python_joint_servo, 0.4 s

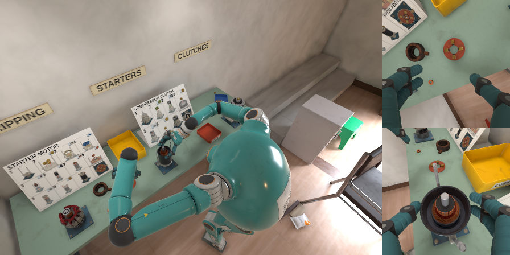R joints 75 40 -54 124 -134 65 -57, 448 85 150, 39 64 -66, 87 -50 2, 78, tips 0 -50 146, 12 45 147, -12 46 147. L joints 85 91 -61 121 -100 79 -86, 488 336 174, 32 9 -94, -71 -63 -30, 76, tips 0 47 146, 12 -46 147, -12 -46 147. Torso joints 436. Base. Camera -79 554 1087, 39 -56 -73, -82 -58 0
right.servo_j([1.307, 0.691, -0.950, 2.156, -2.340, 1.142, -0.996])
right.gripper.move(0.078)
right.move_thumb(0.000, -0.050, 0.146)
right.move_index(0.012, 0.045, 0.147)
right.move_middle(-0.012, 0.046, 0.147)
left.servo_j([1.483, 1.597, -1.066, 2.106, -1.742, 1.372, -1.510])
left.gripper.move(0.076)
left.move_thumb(0.000, 0.047, 0.146)
left.move_index(0.012, -0.046, 0.147)
left.move_middle(-0.012, -0.046, 0.147)
torso.move(0.436)
base.move(0.000, 0.000, 0.000)

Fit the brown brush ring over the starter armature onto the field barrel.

right.servo_j([1.454, 0.769, -0.827, 2.226, -2.141, 1.311, -0.921])
right.gripper.move(0.085)
right.move_thumb(0.000, -0.051, 0.146)
right.move_index(0.012, 0.051, 0.147)
right.move_middle(-0.012, 0.051, 0.147)
left.servo_j([1.473, 1.301, -1.130, 1.677, -1.633, 1.453, -1.698])
left.gripper.move(0.082)
left.move_thumb(0.000, 0.050, 0.146)
left.move_index(0.012, -0.049, 0.147)
left.move_middle(-0.012, -0.049, 0.146)
